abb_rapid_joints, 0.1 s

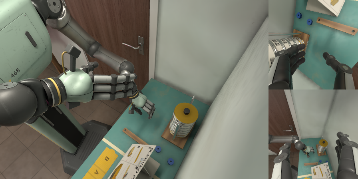R joints 73 49 -42 134 -62 -2 -171, 472 0 647, 35 82 -45, 93 -33 12, 126, tips 0 -75 145, 23 74 147, 0 74 147, -23 74 147. L joints 6 23 -22 106 -50 -68 76, 523 151 170, 44 -9 -89, -89 2 -45, 50, tips 0 37 145, 23 -31 146, 0 -30 147, -23 -30 147. Torso joints 925. Base. Camera 657 -249 988, -25 53 -81, 94 35 -6
T_ROB_R: MoveAbsJ [72.7,48.9,-42.0,134.0,-61.7,-1.6,-171.3], vmax, fine, tool0;
T_ROB_R: g_MoveTo 126.1;
T_ROB_R: Set_thumb [0.0,-75.3,145.1];
T_ROB_R: Set_index [23.0,73.6,146.7];
T_ROB_R: Set_middle [0.0,73.6,146.7];
T_ROB_R: Set_ring [-23.0,73.6,146.7];
T_ROB_L: MoveAbsJ [6.4,22.8,-21.8,105.7,-49.8,-67.8,76.4], vmax, fine, tool0;
T_ROB_L: g_MoveTo 49.6;
T_ROB_L: Set_thumb [0.0,36.9,144.9];
T_ROB_L: Set_index [23.0,-30.6,146.5];
T_ROB_L: Set_middle [0.0,-30.4,146.5];
T_ROB_L: Set_ring [-23.0,-30.2,146.6];
Set_torso [925.2];
Set_base [0.0,0.0,0.0];

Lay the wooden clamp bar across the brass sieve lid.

T_ROB_L: MoveAbsJ [9.8,23.7,-25.5,102.4,-56.2,-65.3,70.9], vmax, fine, tool0;
T_ROB_L: g_MoveTo 36.4;
T_ROB_L: Set_thumb [0.0,24.9,142.9];
T_ROB_L: Set_index [23.0,-22.6,145.5];
T_ROB_L: Set_middle [0.0,-22.4,145.5];
T_ROB_L: Set_ring [-23.0,-23.3,145.6];
Set_base [0.1,0.0,0.0];
